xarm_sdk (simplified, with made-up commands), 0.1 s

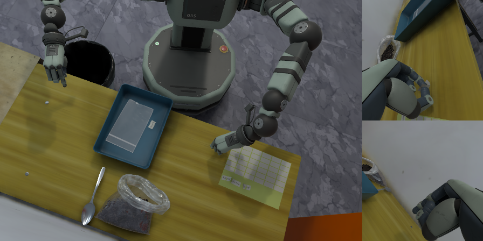R 488 -423 846, 62 13 -77, 77 6 63, 0, tips 18 37 68, 14 40 104, 5 37 62, -8 34 56. L 619 85 720, 5 -1 -100, -31 95 -2, 0, tips 15 -34 90, 16 -45 91, 5 -37 56, -8 -35 50. Camera 890 -102 1715, -34 5 -94, -5 100 7
right.set_servo_cartesian([487.7, -423.1, 846.4, 140.9, -3.7, 97.8])
right.set_gripper_position(0)
right.move_thumb(17.6, 37.2, 67.5)
right.move_index(14.5, 39.8, 104.5)
right.move_middle(4.8, 37.0, 62.4)
right.move_ring(-8.3, 33.7, 55.6)
left.set_servo_cartesian([618.8, 84.7, 719.9, -178.6, 2.7, -161.7])
left.set_gripper_position(0)
left.move_thumb(14.5, -34.3, 89.8)
left.move_index(15.7, -45.3, 91.2)
left.move_middle(5.3, -37.0, 55.9)
left.move_ring(-8.3, -34.8, 49.7)

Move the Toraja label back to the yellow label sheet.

right.set_servo_cartesian([487.6, -423.1, 846.4, 140.9, -3.7, 97.8])
right.move_thumb(17.6, 37.3, 67.5)
right.move_index(14.3, 39.7, 104.8)
right.move_middle(4.8, 37.0, 62.3)
right.move_ring(-8.5, 33.5, 55.8)
left.set_servo_cartesian([618.9, 84.8, 720.3, -178.7, 2.7, -161.2])
left.set_gripper_position(1)
left.move_thumb(14.6, -36.1, 89.3)
left.move_index(15.7, -44.0, 90.6)
left.move_middle(5.2, -37.1, 55.9)
left.move_ring(-8.3, -34.8, 50.3)
